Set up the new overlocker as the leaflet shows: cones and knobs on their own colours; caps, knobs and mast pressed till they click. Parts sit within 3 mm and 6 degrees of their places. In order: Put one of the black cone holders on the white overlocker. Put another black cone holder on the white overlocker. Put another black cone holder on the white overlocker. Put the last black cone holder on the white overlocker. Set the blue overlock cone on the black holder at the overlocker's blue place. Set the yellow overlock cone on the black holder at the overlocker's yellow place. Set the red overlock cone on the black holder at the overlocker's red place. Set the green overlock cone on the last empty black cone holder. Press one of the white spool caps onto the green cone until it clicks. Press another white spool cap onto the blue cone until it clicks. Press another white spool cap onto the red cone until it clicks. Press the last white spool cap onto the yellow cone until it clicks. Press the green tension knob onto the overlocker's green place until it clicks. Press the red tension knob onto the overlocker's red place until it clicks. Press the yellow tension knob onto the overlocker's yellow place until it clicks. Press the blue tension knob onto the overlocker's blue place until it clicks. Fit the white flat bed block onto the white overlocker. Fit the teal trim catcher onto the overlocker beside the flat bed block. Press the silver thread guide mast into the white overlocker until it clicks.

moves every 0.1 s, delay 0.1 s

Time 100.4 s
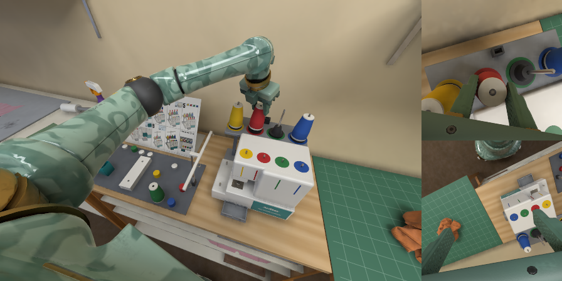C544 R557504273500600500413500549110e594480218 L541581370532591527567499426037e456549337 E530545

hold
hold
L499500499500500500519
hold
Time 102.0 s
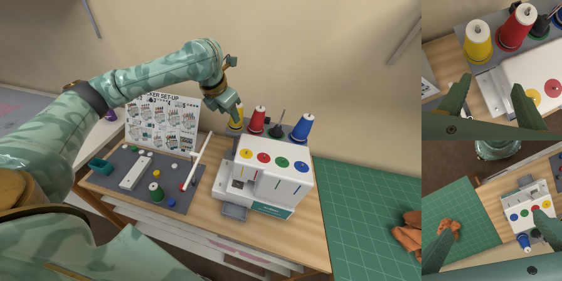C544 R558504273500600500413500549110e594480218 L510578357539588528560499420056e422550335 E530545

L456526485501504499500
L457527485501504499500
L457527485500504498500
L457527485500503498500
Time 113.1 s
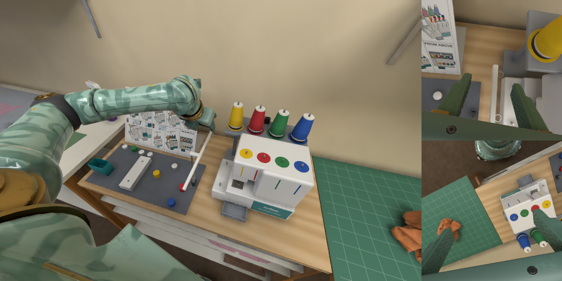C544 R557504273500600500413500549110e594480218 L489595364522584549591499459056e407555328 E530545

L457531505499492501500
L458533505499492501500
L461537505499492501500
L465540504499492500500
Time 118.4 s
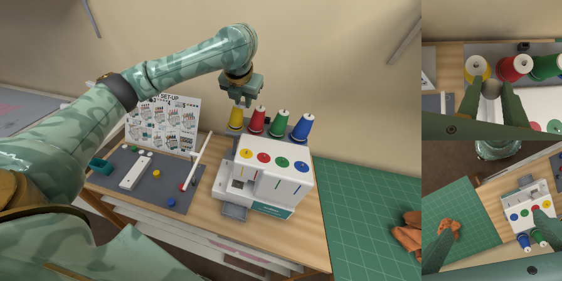C544 R557504273500600500413500549110e594479218 L527570366528587541583500444027e443547338 E530545

L549483498500513499500
L543487498500513499500
L533493498501510499500
L526498499501505499500
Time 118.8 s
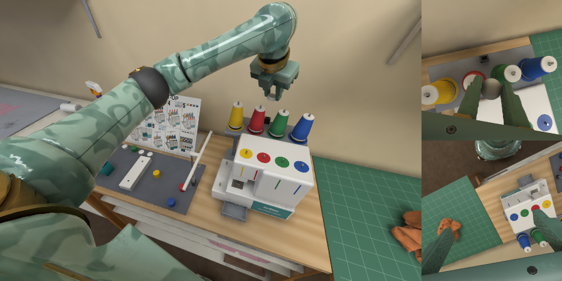C544 R557504273500600500413500549110e594479218 L548563365535587534570500429027e462543336 E530545

L523504500
L518511501
L511517501
L505515501
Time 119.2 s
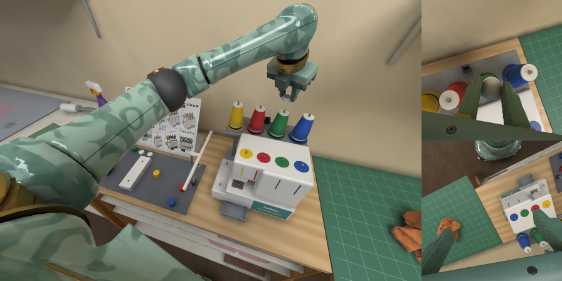C544 R557504273500600500413500549110e594479218 L558564364537587533567500426027e472543333 E530545

L501508500
hold
hold
L499499500500501500500
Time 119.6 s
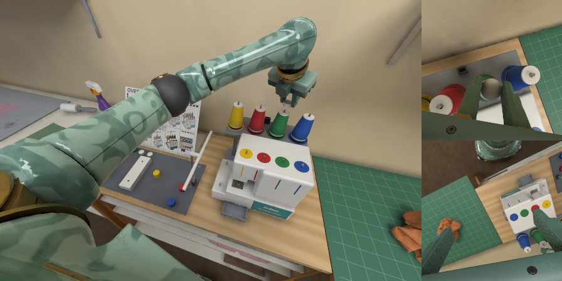C544 R557504273500600500413500549110e594479218 L560569365537587533567500426027e473546333 E530545

hold
hold
L499505499
L499509498500500499500
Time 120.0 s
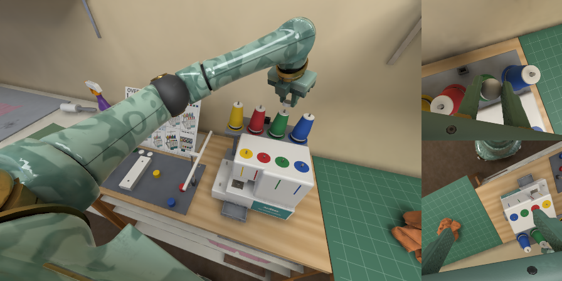C544 R557504273500600500413500549110e594479218 L560569365537587533566500425027e472546333 E530545

L499509499
L499508500
L499507500
L500506499
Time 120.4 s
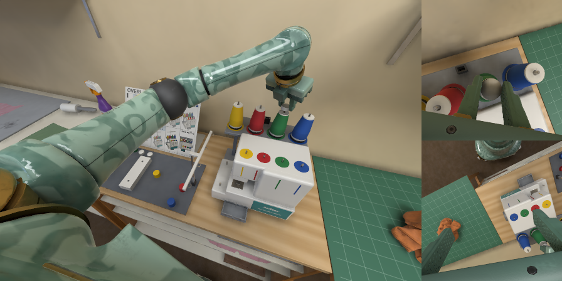C544 R557504273500600500413500549110e594479218 L559573364538586533566499425027e471548333 E530545

hold
L500501499
hold
hold
L499502500
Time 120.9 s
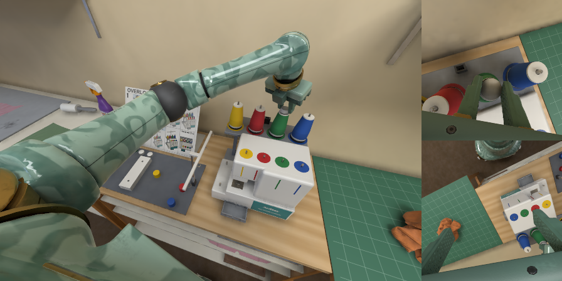C544 R557504273500600500413500549110e594479218 L560574364538586533566499425027e471549333 E530545

L499504500
L499506500
L500508500
L500508500
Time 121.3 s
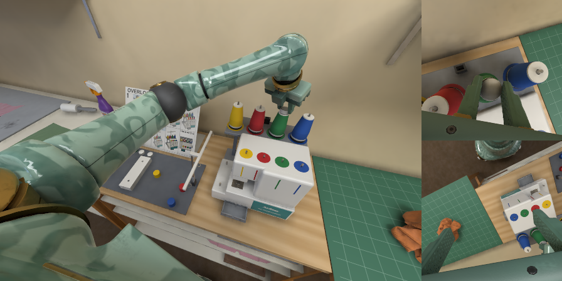C544 R557504273500600500413500549110e594480219 L559575365539586533566499425027e470550333 E530545

hold
L500505500
L500502500
L500499500
L500497500
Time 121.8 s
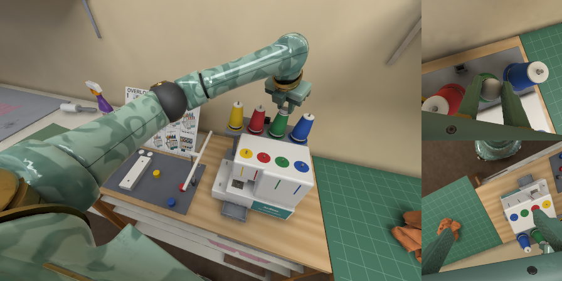C544 R557504273500600500413500549110e594480218 L559575364538586533566499425027e471550333 E530545

hold
L500496500
hold
hold
L499496500500500499515
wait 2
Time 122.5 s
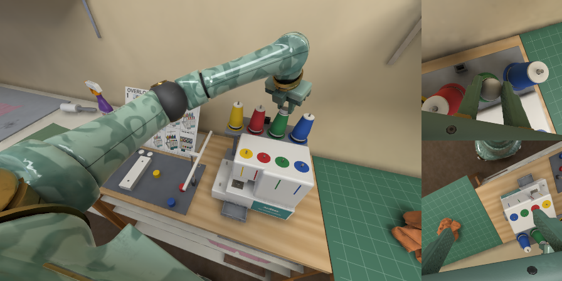C544 R557504273500600500413500549110e594479218 L559574364538586533566499425039e471549333 E530545

L500500499
L496494498501498500500
L488481497501496500500
L474477498501494500500
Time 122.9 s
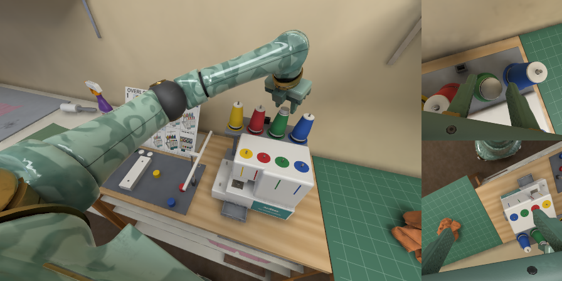C544 R557504273500600500413500549110e594479218 L559573364538586534567499426042e470549333 E530545

L458484500501491499500
L448496502500490499500
L445505504500491500500
L446511506500492500500
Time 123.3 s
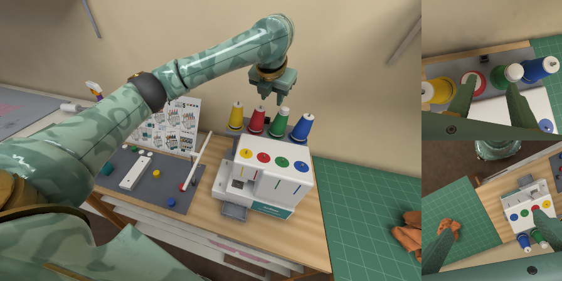C544 R557504273500600500413500549110e594480218 L543566364535585539576499435042e456546338 E530545

L446514506500492500500
L447517506500492500500
L447518508501493500500
L448519509501493500500
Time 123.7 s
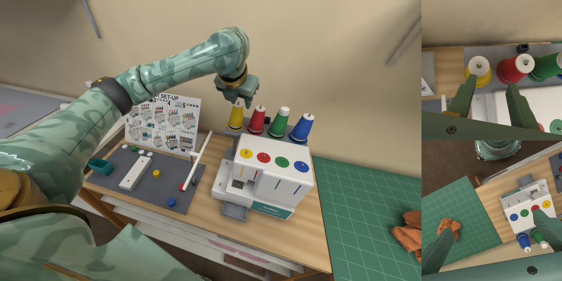C544 R557504273500600500413500549110e594480218 L519572367531584544583499444042e434550338 E530545

L448519509500492500500
L449520510500491500500
L450520511501491500500
L450521512501491500500
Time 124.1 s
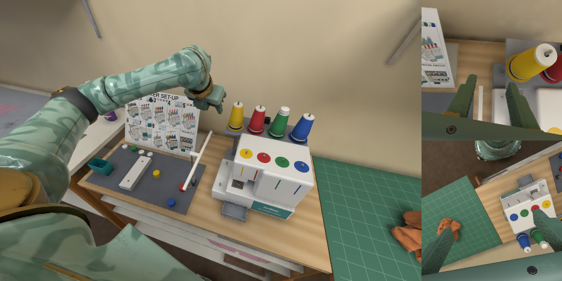C544 R557504273500600500413500549110e594480218 L497580371526583549589499455042e413553332 E530545

L450522512501491500500
L451522512501491500500
L451521513501491500500
L451522513501491500500
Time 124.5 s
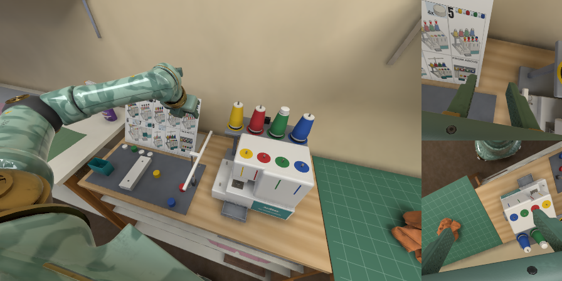C544 R557504273500600500413500549110e594480218 L475590377520582554594499467042e397553322 E530545

L452523512502491500500
L452522511502491500500
L451522511501491500500
L451522512501492500500
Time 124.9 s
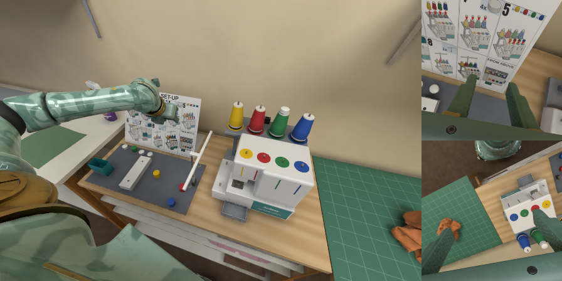C544 R557504273500600500413500549110e594480218 L454600383512581558598499481042e386549313 E530545

L451522512501492500500
L451522511502491500500
L451521511502491500500
L450520512501492501500
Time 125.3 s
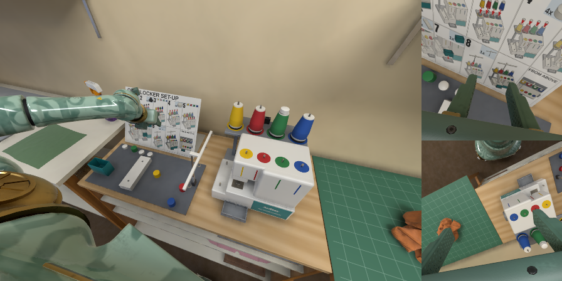C544 R557504273500600500413500549110e594480218 L432611388505580560600499493042e380544307 E530545

L450520512501492501500
L451520511502492500500
L451521511502492500500
L452523511501492501500
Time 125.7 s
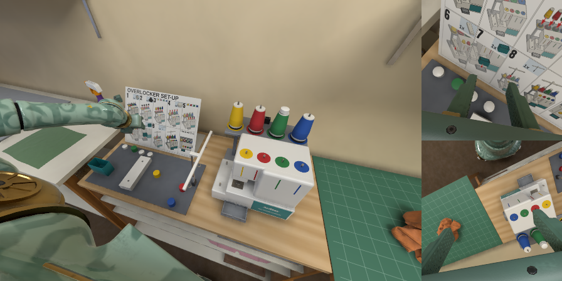C544 R557504273500600500413500549110e594480218 L410620394497579562600499506042e379543304 E530545

L453525511501491501500
L456529510502490500500
L461534509502490500500
L470535507501491501500
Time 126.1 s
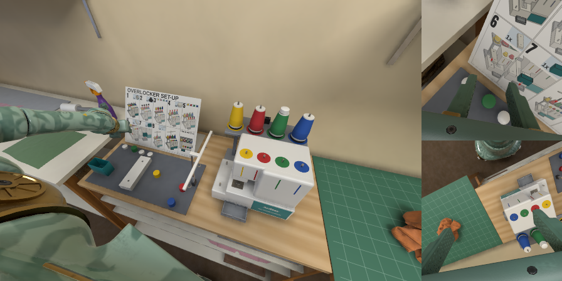C544 R557504273500600500413500549110e594479218 L389631399488577562598499519042e381548306 E530545

L482532504501493501500
L492522502501496501500
L498510500
hold
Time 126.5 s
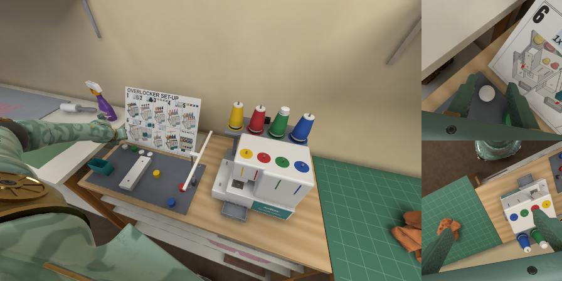C544 R557504273500600500413500549110e594479218 L380645401482576562596500529042e385558310 E530545

hold
hold
hold
hold
L501500501
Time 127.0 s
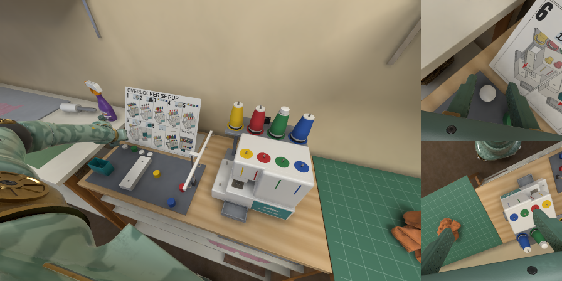C544 R557504273500600500413500549110e594479218 L380645401481576562596500529042e386559310 E530545

hold
hold
hold
L500507499500499500503
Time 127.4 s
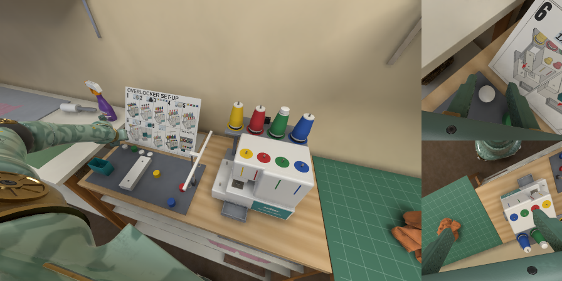C544 R557504273500600500413500549110e594479218 L380645402481576562596500529042e386559310 E530545

L500515499
L500518500500500500500
L500518500
L500515500
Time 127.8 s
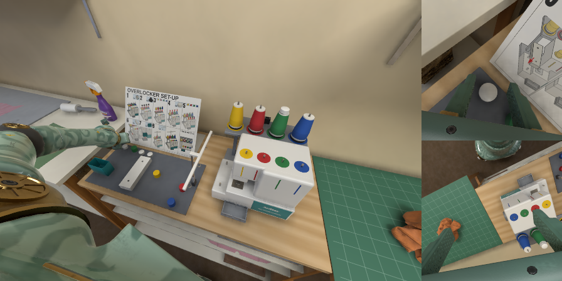C544 R557504273500600500413500549110e594479218 L380652402481576562595500530045e388563311 E530545

L500512499
L500507499
hold
hold
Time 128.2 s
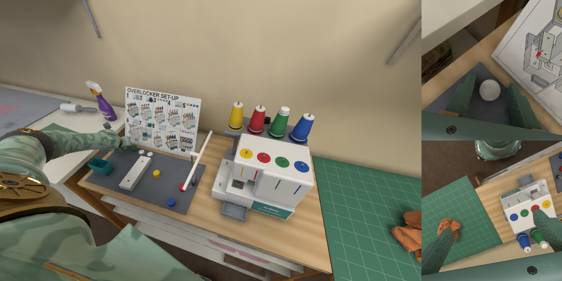C544 R557504273500600500413500549110e594479218 L380656401481576562595500530045e391568312 E530545

hold
hold
hold
L499499500
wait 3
L500500499500500500460
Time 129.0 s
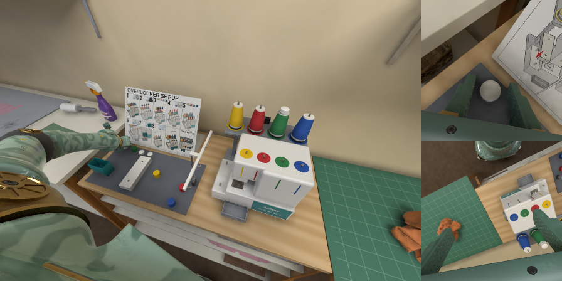C544 R557504273500600500413500549110e594479218 L380656402481576562595500530045e391568312 E530545

L500500499500500500460
L500500500500500500460
L500500500500500500490
L502491499500501500490
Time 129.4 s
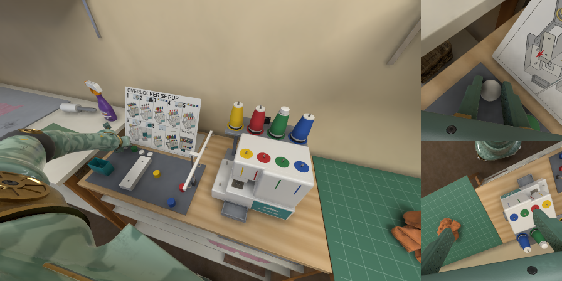C544 R557504273500600500413500549110e594479218 L380657401481576562595500530027e391568312 E530545

L505476498500503500490
L513465497500505500500
L524459495500507499500
L534459493500508499500
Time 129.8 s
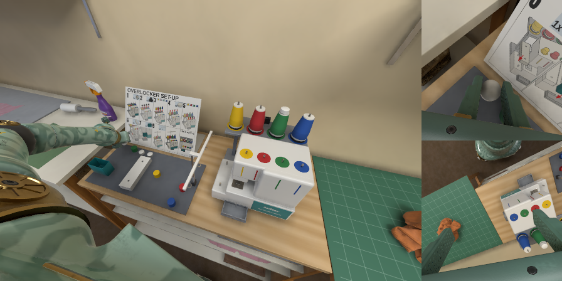C544 R557504273500600500413500549110e594479218 L384645401484576563597500525027e386560310 E530545

L541463492500509499500
L544466492500508500500
L546469491499508500500
L548472491499508499500
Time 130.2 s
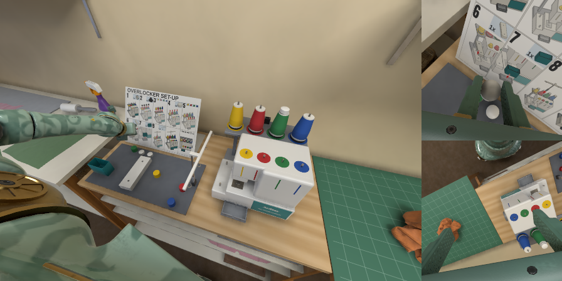C544 R557504273500600500413500549110e594479218 L401629397492576564599500513027e381549307 E530545

L549473491500507499500
L549473491500507500500
L549474490500508500500
L549474490500507499500
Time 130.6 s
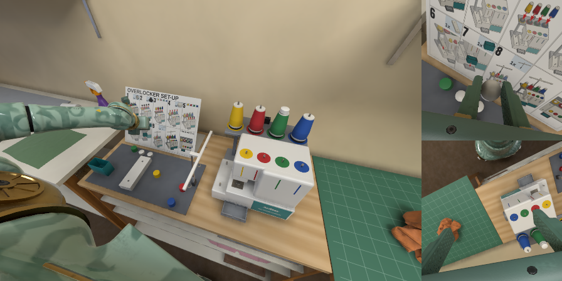C544 R557504273500600500413500549110e594479218 L423618393499576565600500501027e380546306 E530545

L548474490500507499500
L548474491500507500500
L548473491500507500500e511506513
L548473490500508500500
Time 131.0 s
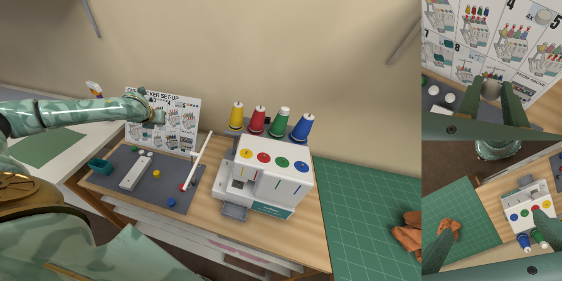C544 R557504273500600500413500549110e594479218 L444606388506576564600500491027e383548310 E530545

L548472490500508500500
L547473490500507500500
L547473491500507500500
L547473491500508500500
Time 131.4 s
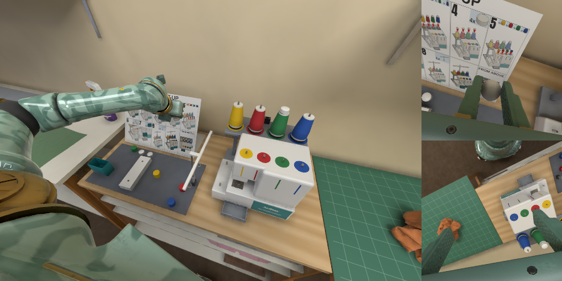C544 R557504273500600500413500549110e594479218 L465594384513576563598500479027e390552317 E530545

L548473490500508499500
L548473490500508499500
L547473490500508500500
L548474490500507500500
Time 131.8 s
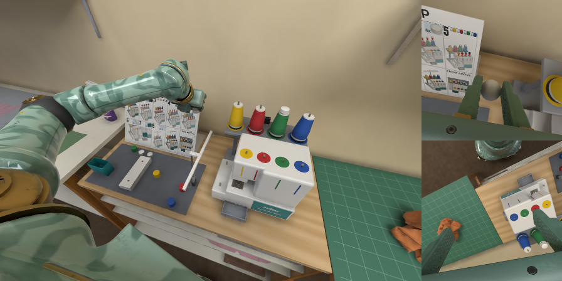C544 R557504273500600500413500549110e594479218 L486582380521576561595499467027e403555326 E530545

L548475489500507500500
L549476489500508500500
L549478489501508499500
L550479489501508499500
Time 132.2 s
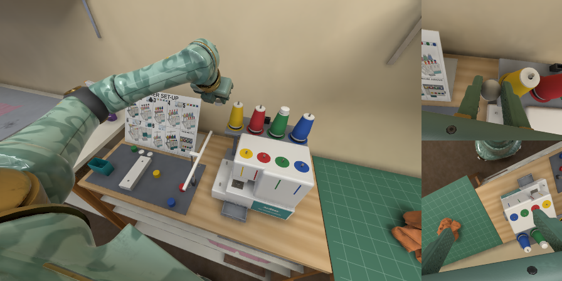C544 R557504273500600500413500549110e594479218 L507571375528577558590500457027e421553334 E530545

L550480489500507500500
L551482488500507500500
L552484487500507499500
L552487488501507499500
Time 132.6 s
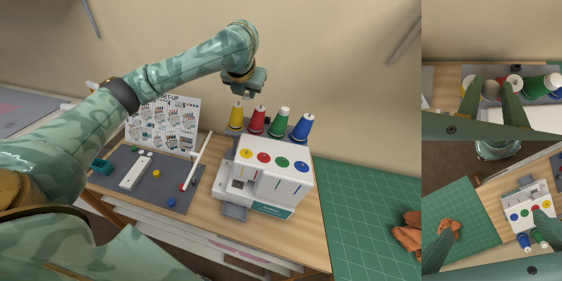C544 R557504273500600500413500549110e594479218 L530563370534577554585500447027e441549338 E530545

L552489488501507499500
L553492488500507499500
L554494488500507499500
L552498488501508499500
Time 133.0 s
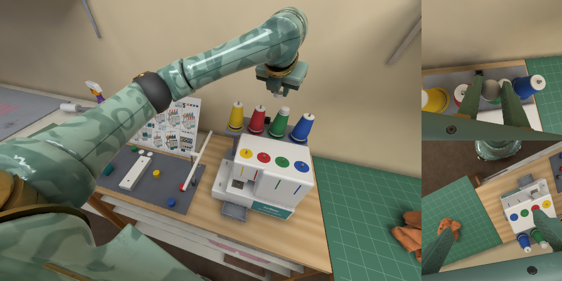C544 R557504273500600500413500549110e594479218 L553559365540577550579500439027e462546336 E530545

L548502488501508499500
L540507490501507499500
L530511493501506499500
L521514495500506499500
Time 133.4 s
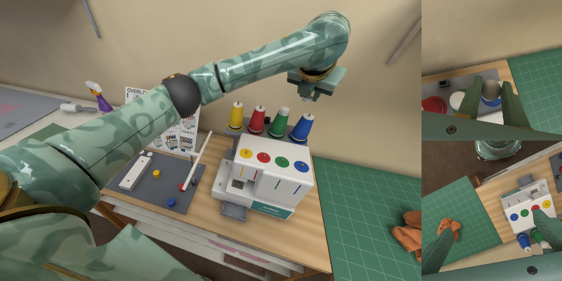C544 R557504273500600500413500549110e594479218 L573561360545577546572500430027e479544330 E530545

L514517497500505499500
L507514499500504499500
L502507499
hold
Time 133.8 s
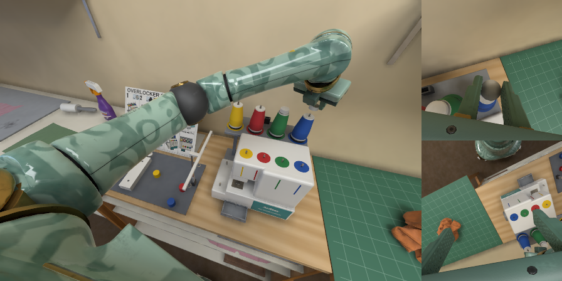C544 R557504273500600500413500549110e594479218 L578567359548576543567500425027e483547327 E530545

hold
hold
L499505500
L499509500
L499509500
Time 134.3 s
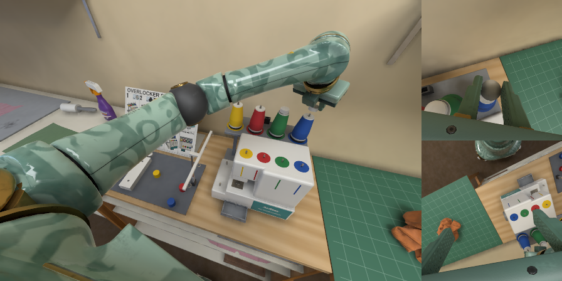C544 R557504273500600500413500549110e594479218 L578568358549576543567499425027e483548328 E530545

L499508499
L499507499
L500506500
hold
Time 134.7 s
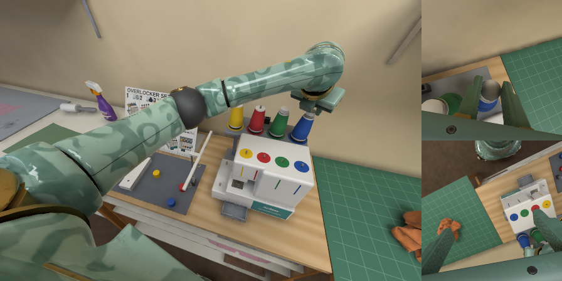C544 R557504273500600500413500549110e594479218 L578572358549576543567500425027e482551328 E530545

hold
L499500499
hold
hold
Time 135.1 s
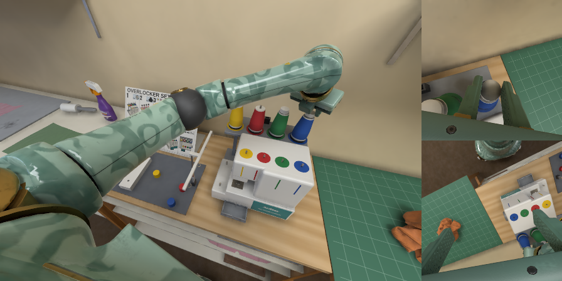C544 R557504273500600500413500549110e594479218 L578573358549576543567499425027e482551328 E530545

L500502500
L500504500
L500506499
L500508499
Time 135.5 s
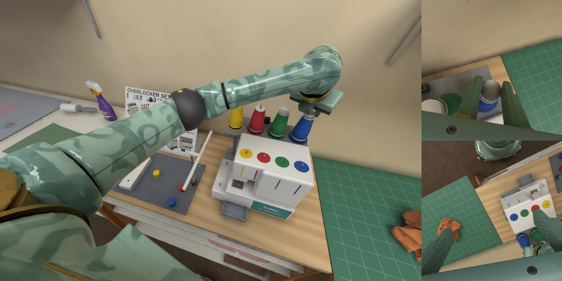C544 R557504273500600500413500549110e594479218 L578573359549576543567500426027e482552328 E530545

hold
hold
L500505500
L500502500
L500499500
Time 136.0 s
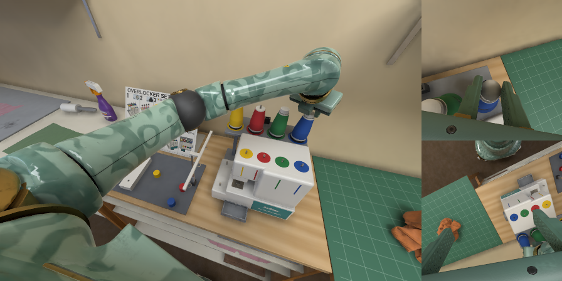C544 R557504273500600500413500549110e594480219 L578574359549575543567499426027e482552328 E530545

L500497500
L500496500
hold
L500496500500500499500
hold
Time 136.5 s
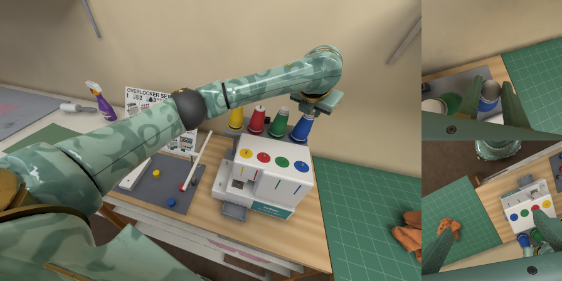C544 R557504273500600500413500549110e594479218 L578574358548577543567500426027e482551327 E530545

L499496500500500499515
hold
hold
L500499499
L499498499
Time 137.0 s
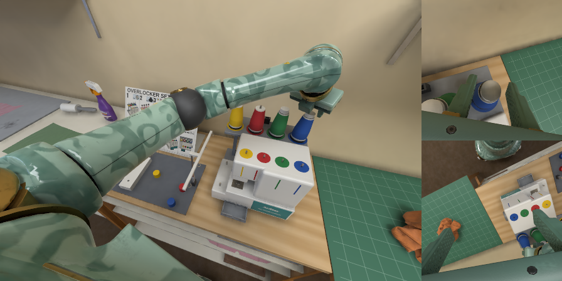C544 R557504273500600500413500549110e594479218 L578573359549576543567499426042e482551328 E530545

L492489497500496500500
L481480496500492501500
L464482496499488501500
L450492498498485501500
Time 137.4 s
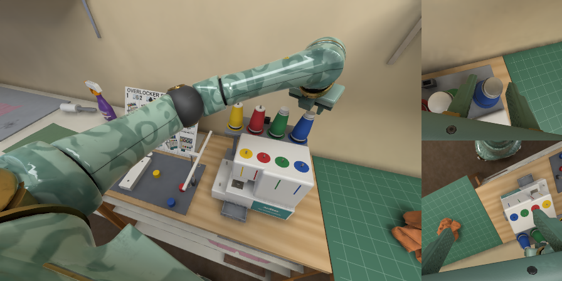C544 R557504273500600500413500549110e594479218 L574568358546576545571499430042e480549329 E530545

L444503502498486501500
L443510504498487502500
L444515505498487502500
L445518505499488502500
